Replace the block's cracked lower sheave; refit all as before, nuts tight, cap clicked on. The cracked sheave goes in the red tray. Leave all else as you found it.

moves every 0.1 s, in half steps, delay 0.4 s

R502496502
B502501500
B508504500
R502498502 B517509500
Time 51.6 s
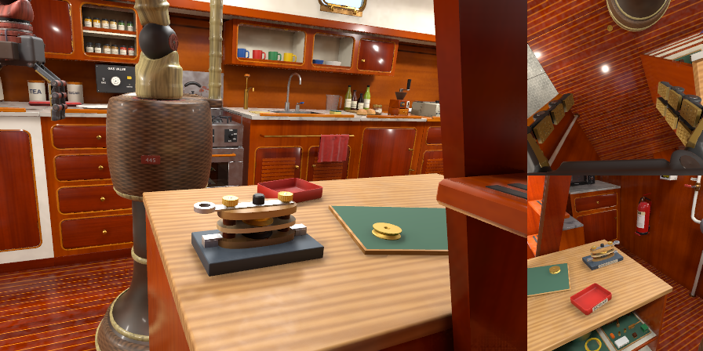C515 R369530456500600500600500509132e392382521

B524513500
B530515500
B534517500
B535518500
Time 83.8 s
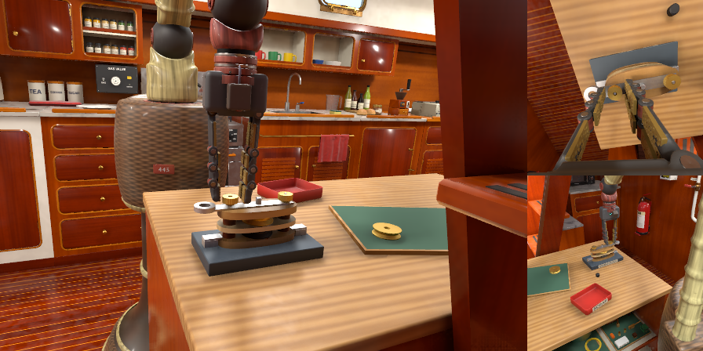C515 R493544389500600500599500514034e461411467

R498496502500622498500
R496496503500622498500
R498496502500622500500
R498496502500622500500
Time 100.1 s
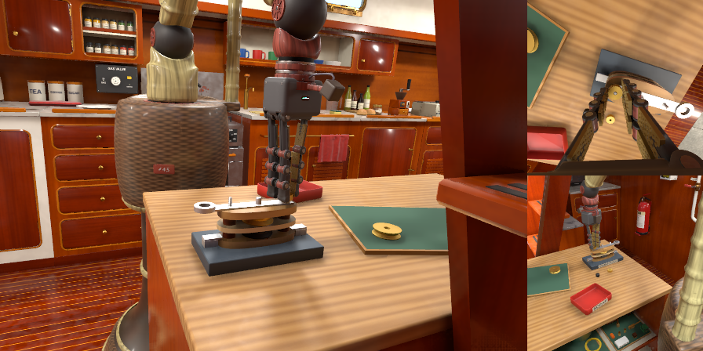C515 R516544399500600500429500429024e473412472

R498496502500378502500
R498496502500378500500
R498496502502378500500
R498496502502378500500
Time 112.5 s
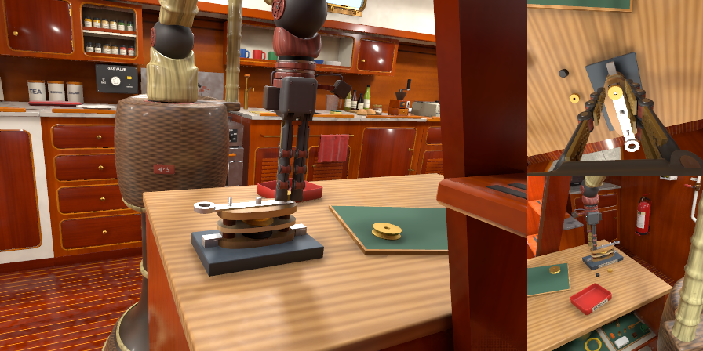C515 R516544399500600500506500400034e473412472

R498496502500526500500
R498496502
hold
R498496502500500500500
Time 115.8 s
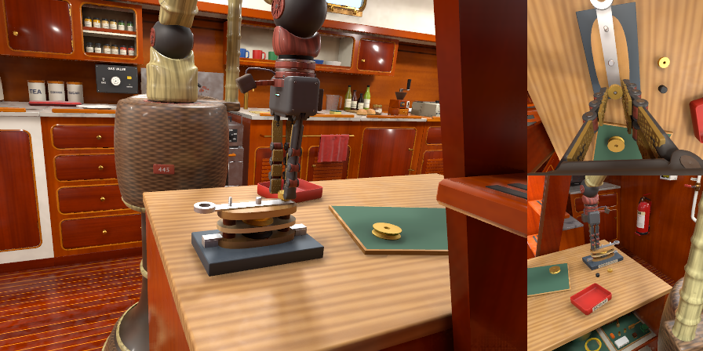C515 R516544399500600500459500591023e473411472

R498496502500388502510
R498496502500428500500
R498496502500472500500
hold
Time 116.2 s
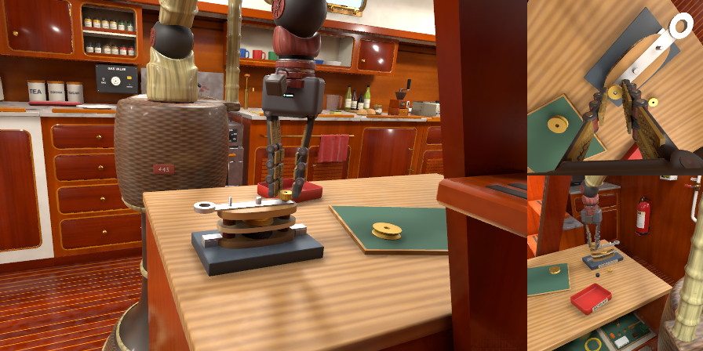C515 R516544399500600500403500524023e473412472

hold
hold
R496496503500510500500
R496496503500550500500
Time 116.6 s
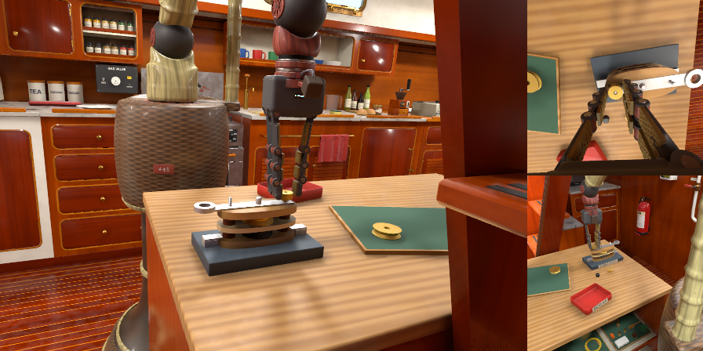C515 R516544399500600500404500470030e473412472

R496496503500594500500
R498496502500616500500
R498496502498622498500
R498496502498622498500
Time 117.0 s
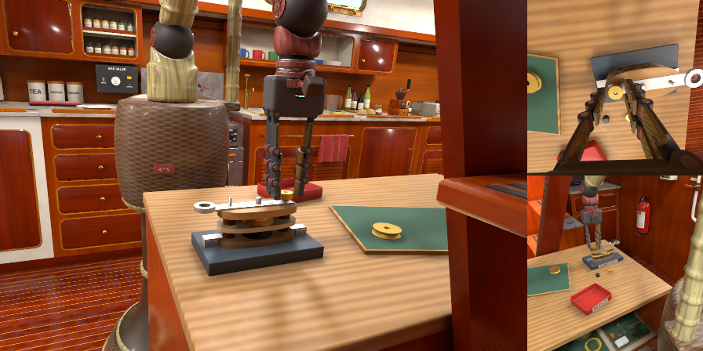C515 R516544399500600500404500473034e473412472

R496496503500622500500
R498496502500622500500
R498496500500622500500
R498496502500622498500
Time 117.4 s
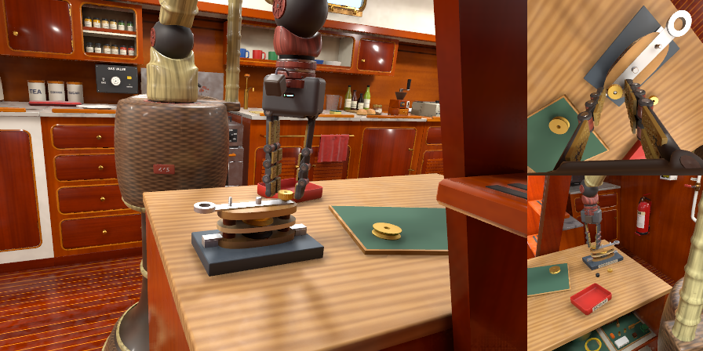C515 R516544399500600500412500548034e473412472

R496496503498622498500
R496496503498622500500
R498496502500622500500
R498496502500622498500
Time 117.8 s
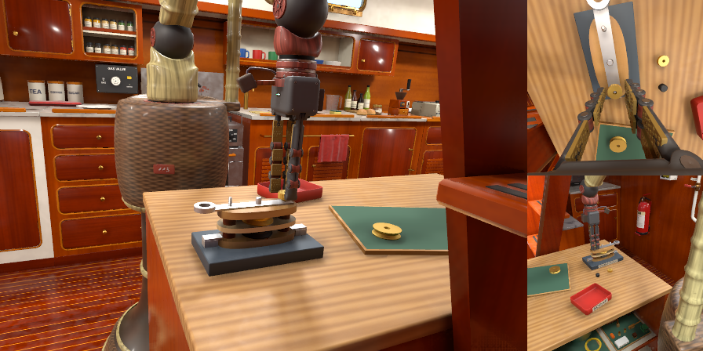C515 R516544399500600500483500599034e473412472

R498496502500622498500
R496496503500620500500
R496496503500620500500
R498496502500622498500
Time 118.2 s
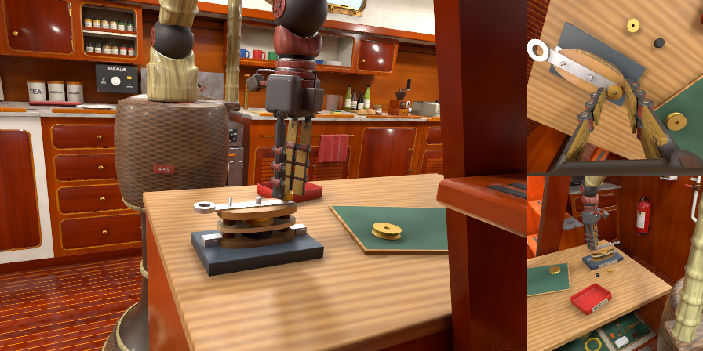C515 R516544399500600500567501575034e473412472

R498496502498622498500
R498496502500622500500
R498496502500622500500
R498496502500622498500
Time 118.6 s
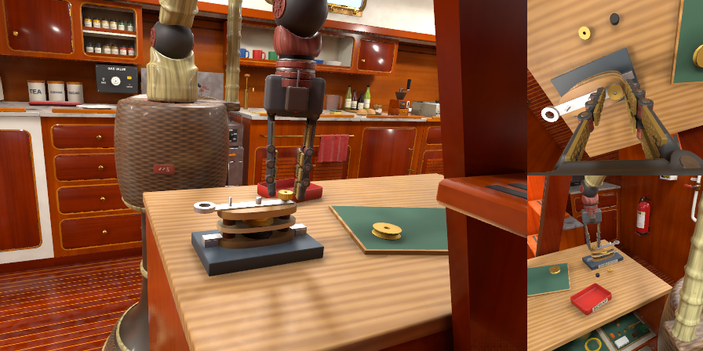C515 R516544399500600500600500495034e473412472

R496496503498622498500
R496496503498622500500
R498496502500622500483
R498496502500620498500
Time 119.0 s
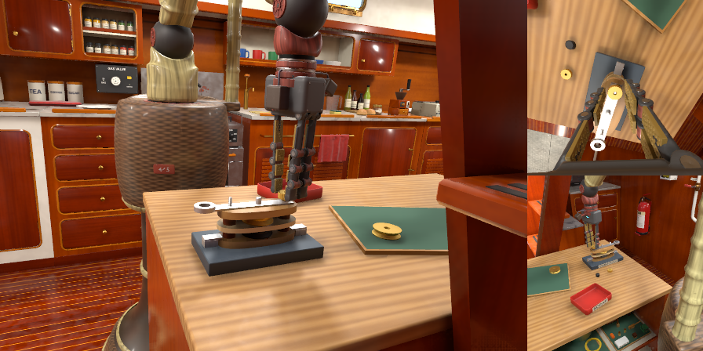C515 R516544399500600500558500419034e473412472

R498496502498612498500
R498496502500572500500
R498496502500528500500
hold
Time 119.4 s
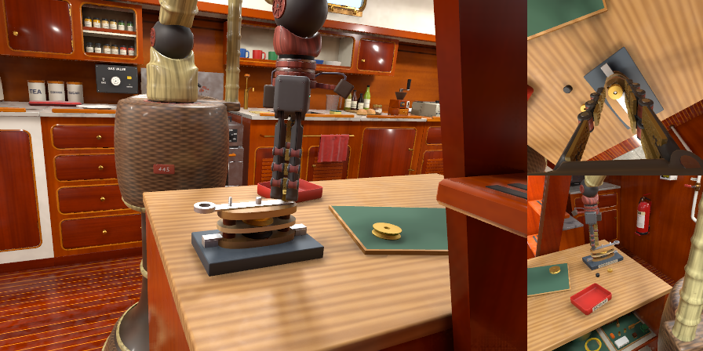C515 R516544399500600500473500404034e473412472

hold
hold
hold
hold
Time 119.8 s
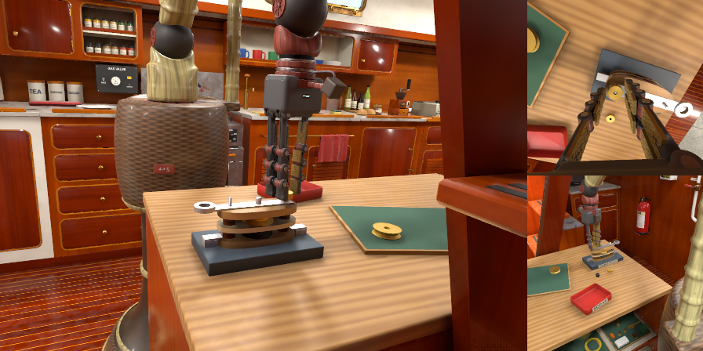C515 R516544399500600500427500432034e473412472

R496496503500450500500
R496496503500400500500
R496496503500380500490
R496496503500378502500
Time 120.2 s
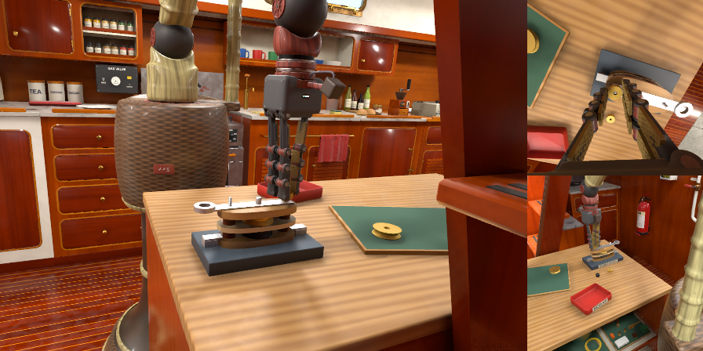C515 R516544398500600500427500432024e473412472

R498496502500378502500
R498496502500378502500
R498496502500378500500
R498496502502378500500
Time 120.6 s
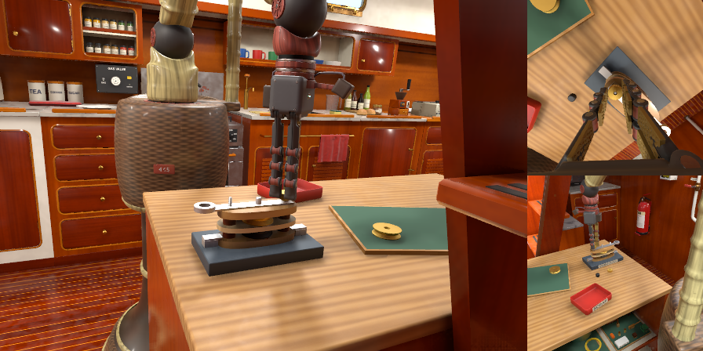C515 R516544399500600500476500403024e472412472

R498496502502378500500
R498496502500378500500
R498496502500378502500
R498496502500378502500
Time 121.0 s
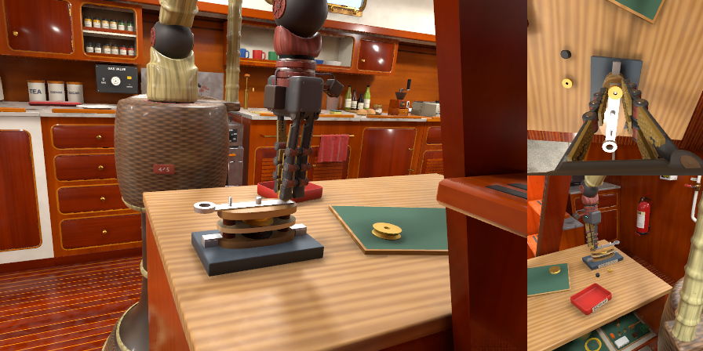C515 R516544399500600499561500421024e473412472

R498496502500378502500
R498496502500378502500
R498496502500378502500
R498496502500378502500
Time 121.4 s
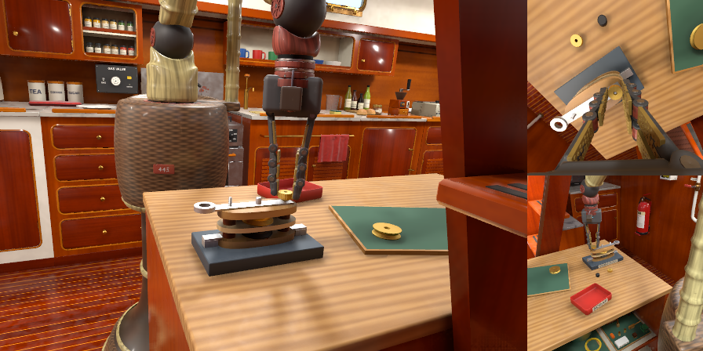C515 R516544399500600500600500498024e472412472

R498496502500378500500
R498496502500378500500
R498496502500378500500
R499496504500378500500
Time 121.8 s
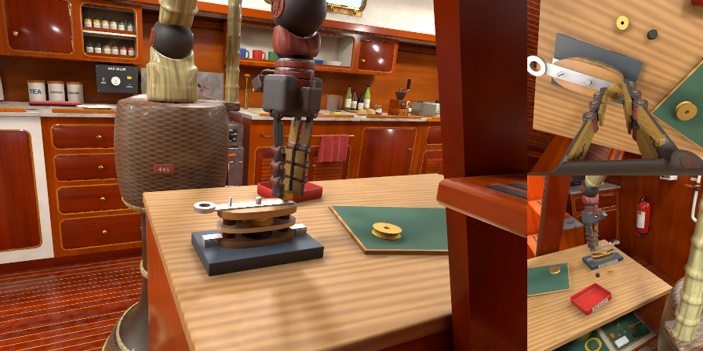C515 R516544399500600500564500577024e472412472

R499496504500380502500
R499496504500380502500
R499496504500378500500
R499496504502378500500
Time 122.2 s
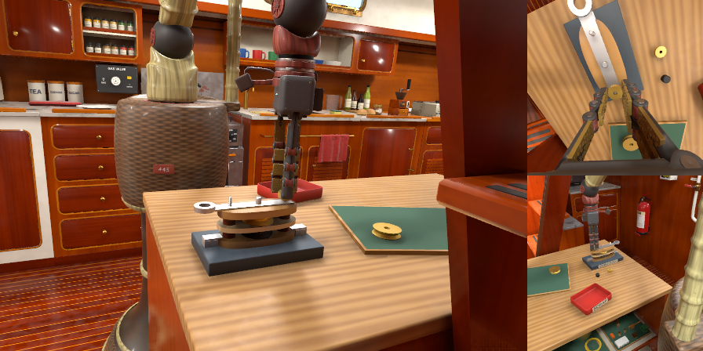C515 R516544398500600500480500598024e472412472

R499496504502378502500
R499496504500386502510
R499496504500428500500
R498496502500472500500
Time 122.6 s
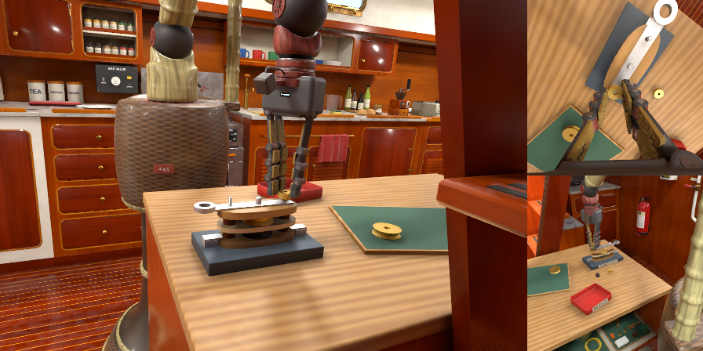C515 R516543398500600499411500546024e472412472

hold
hold
R496496503
R496496503500510500500
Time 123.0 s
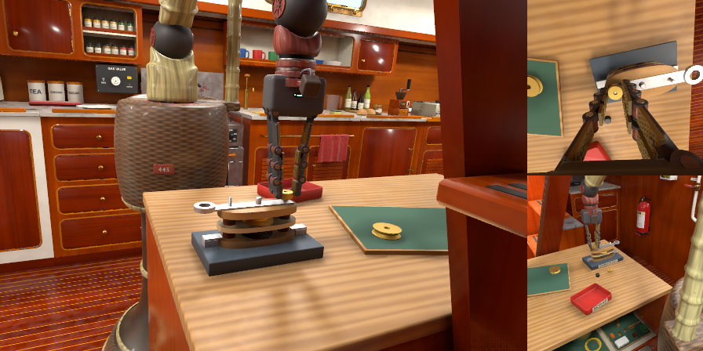C515 R516543399500600499404500473024e472412472

R496496503500550500500
R496496503500594498500
R498496502500618498500
R498496502500622500500
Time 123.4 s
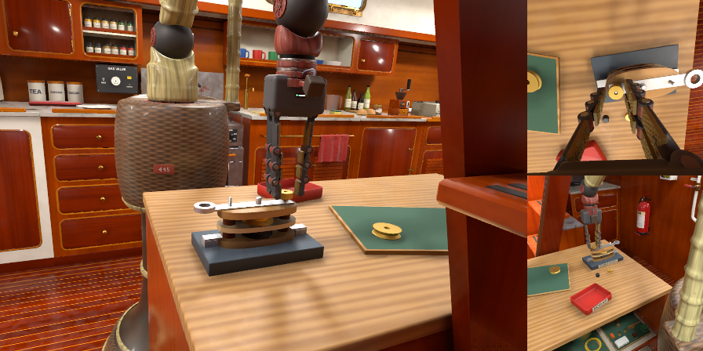C515 R516543399500600500404500470034e473412472

R498496502500622500500
R498496502498622500500
R496496503498622500500
R498496502500622498500
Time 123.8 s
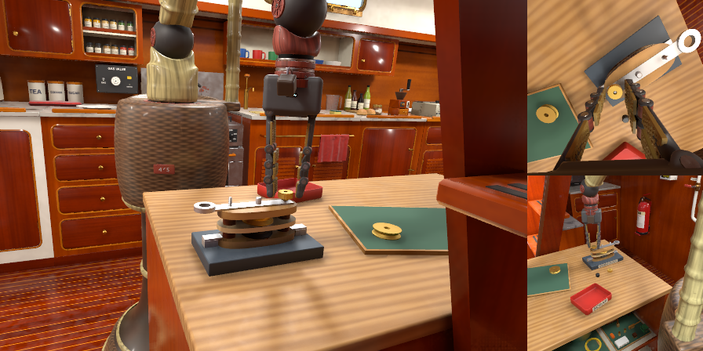C515 R516543399500600500404500527034e472412472

R498496500500622498500
R496496501500620500500
R496496503500620500500
R498496502498622498500
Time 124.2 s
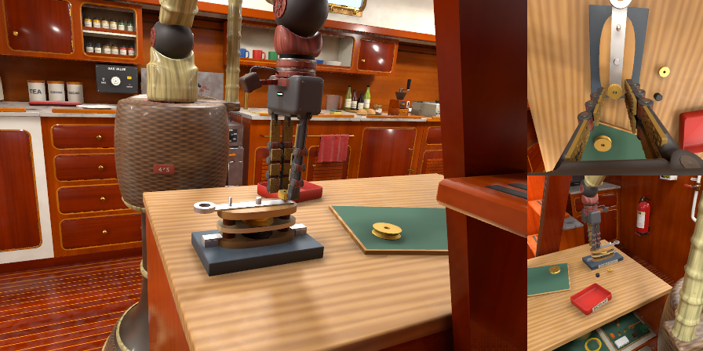C515 R516543399499600500462500592034e473412472

R498496502498622498500
R498496502500622500500
R498496502500622500500
R498496502500622498500
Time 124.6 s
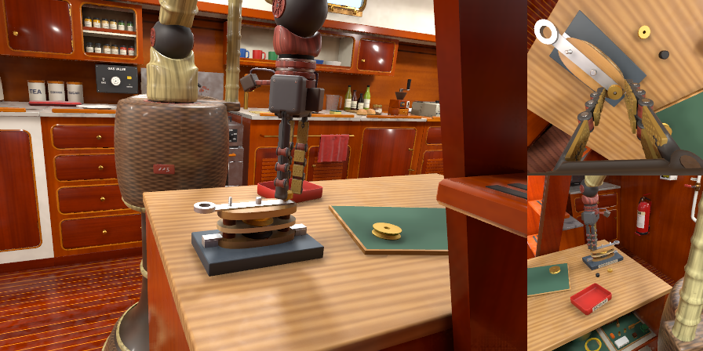C515 R516543399500600500548500588034e473412472

R496496503500622498500
R496494503500622500500
R498496502500622500500
R498496502498620498500
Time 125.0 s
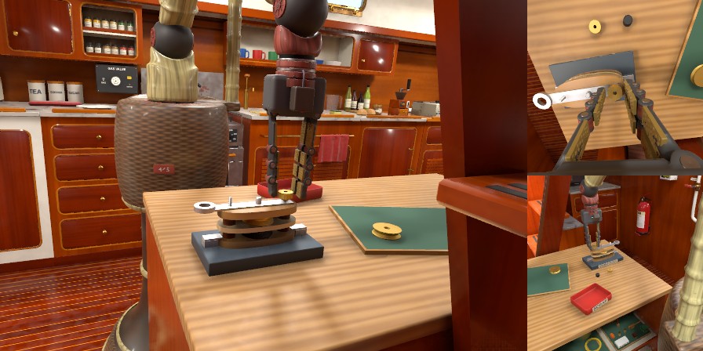C515 R516544399499600500599501517034e473412472

R498496502498620498500
R498494502500622500500
R498496502500622500500
R498498502498622498483
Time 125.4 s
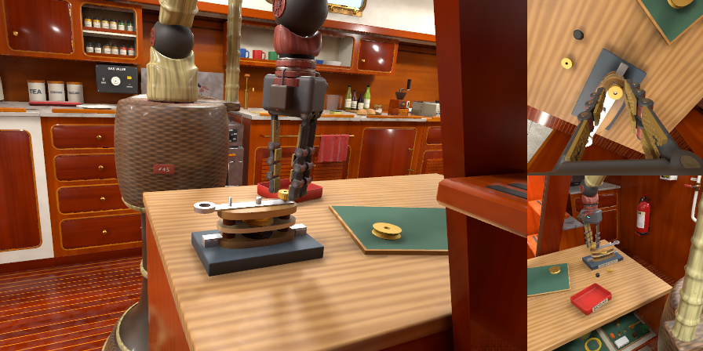C515 R516543399500600500575500433034e473412472

R498496502498622498500
R496494503500614500500
R496496503500572500500
R498498502
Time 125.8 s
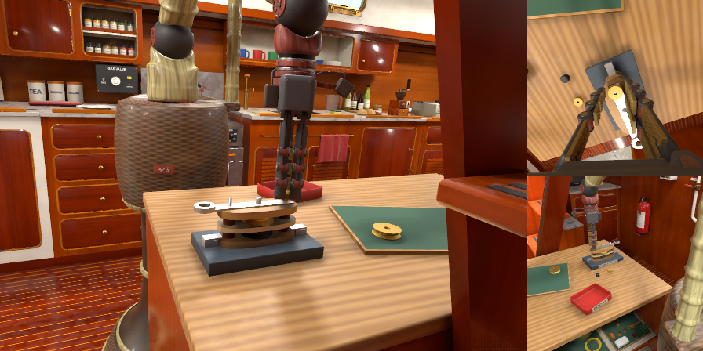C515 R516543399500600500495500400034e473412472

R498496502500504500500
hold
hold
hold
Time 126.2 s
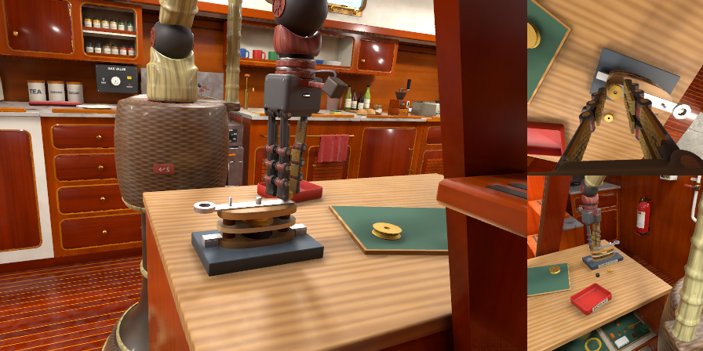C515 R516543399500600500428500431027e472412472

R498494502500452500490
R498494502500406500500
R498494502500388500500
R498494502500386500500
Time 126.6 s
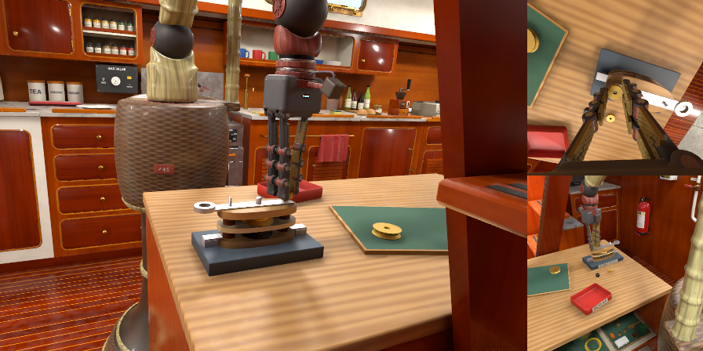C515 R516544399499600500427500432024e473412472

R500494502500386500500
R500494502502386500500
R500492502502386500500
R500492502502386500500
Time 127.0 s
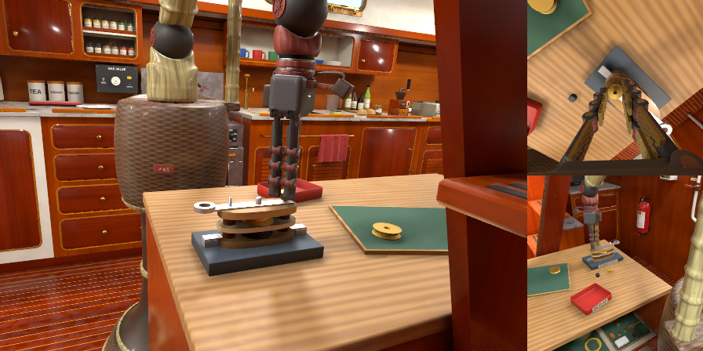C515 R516544399499600500472500404024e473412472

R500492502502386500500
R499492504502386500500
R499492504500386500500
R499492504500386502500
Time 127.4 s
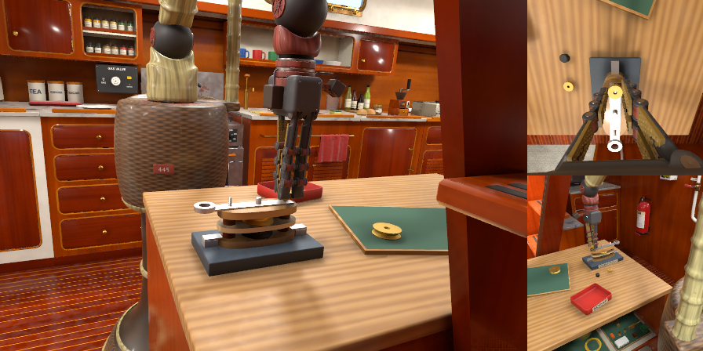C515 R516543399500600499553500415024e472412473

R499494504502386502500
R498496502502386502500
R498496502502386500500
R498496502500394500500
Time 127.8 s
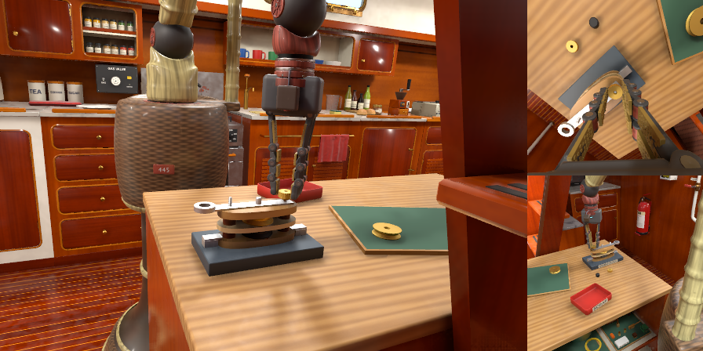C515 R516543398500600499599500483024e472411473

R496496503500432500500
R496496503500474500500
hold
hold
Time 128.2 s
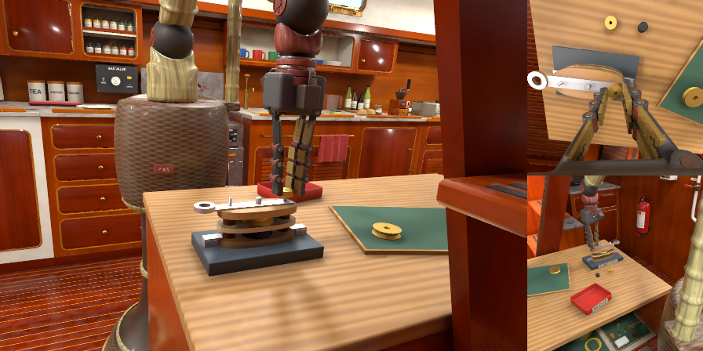C515 R516543399500600500578500562024e472412473

R498484502
R499474504
R501462506500496500500
R505460509500490500500
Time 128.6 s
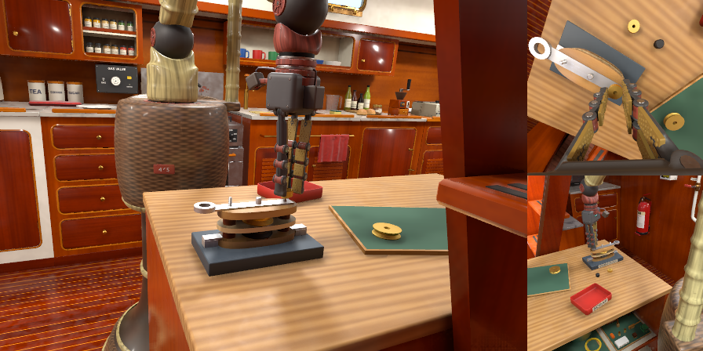C515 R516543399500600500556500583024e472412473

R525464521500482500500
R545478536500474500500
R561510550500470500500
R568544556500470500500
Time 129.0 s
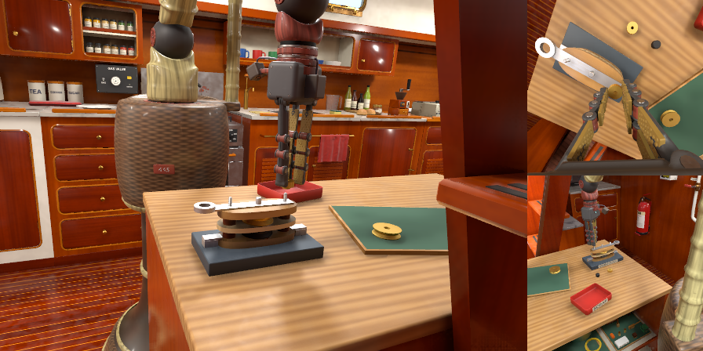C515 R516538399500600500555500584024e472409474

R561578548500470500500
R547594536500470498500
R527600525502470498500
R514592514500472498500
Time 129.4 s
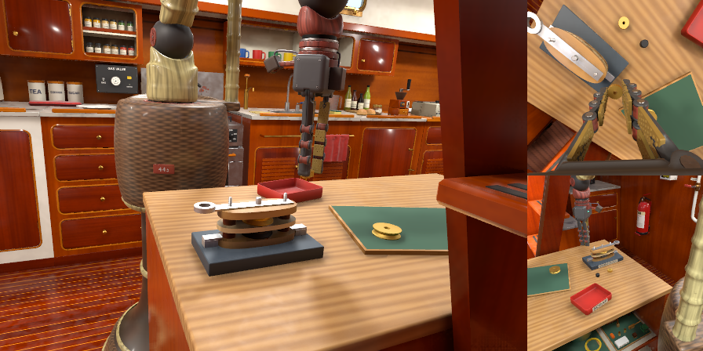C515 R527537407500600500538501593024e476407478

R503566508500482498500
R499538504500490498500
R498514500
R496508503498500500515
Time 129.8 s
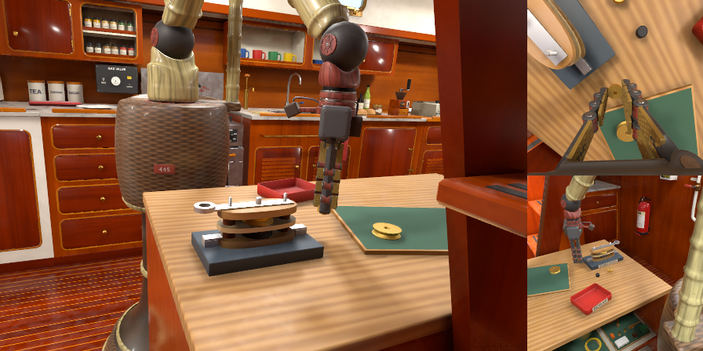C515 R537557414499600500516500599024e485418477

hold
hold
hold
hold
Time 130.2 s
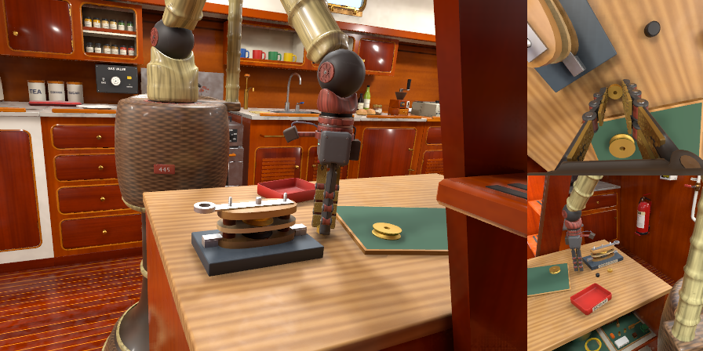C515 R537566414500600500509500600024e488425474

hold
hold
hold
R496488503
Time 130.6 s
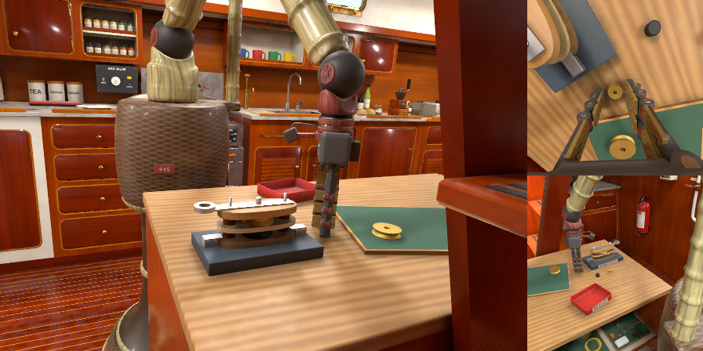C515 R537566414499600500510500600039e488425474

R496480503
R498468500
R498456500500498500537
R494428499500494498500
R487402494500490500500
R470390486500482500500
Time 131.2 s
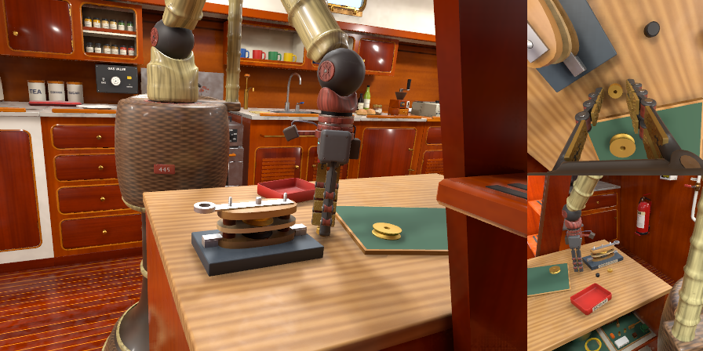C515 R537565414499600499510501600039e488424475

R454392474502474500500
R434406462502472500500
R423422452500472502500
R412452447500472502500
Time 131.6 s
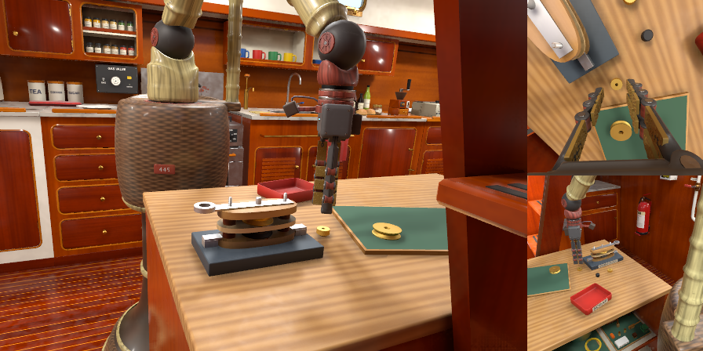C515 R536551413500600499506501600042e484415478

R408478446502470502500
R417514453502470502500
R434542462500474500500
R461566479498482500500
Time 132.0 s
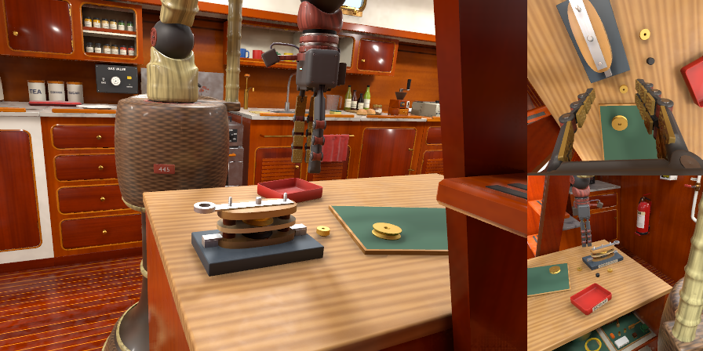C515 R524531406500600499486501599074e474404480

R481572490498488500500
R492574501
R496566503
R496554503
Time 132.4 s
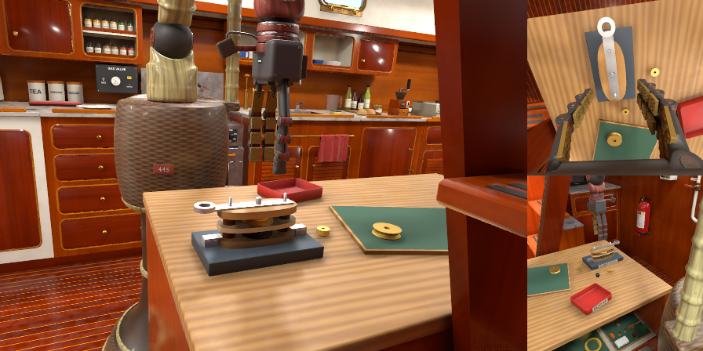C515 R507533395500600501465499594076e466406473

R496542503498500500475
R496522503
R499506504
hold
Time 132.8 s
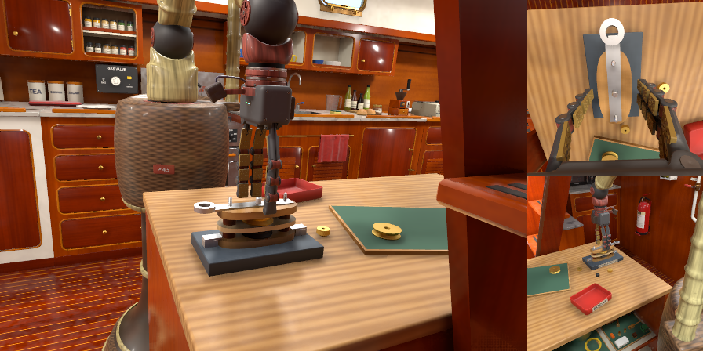C515 R505549394500600501460499592076e467415468

R498496502
hold
hold
hold
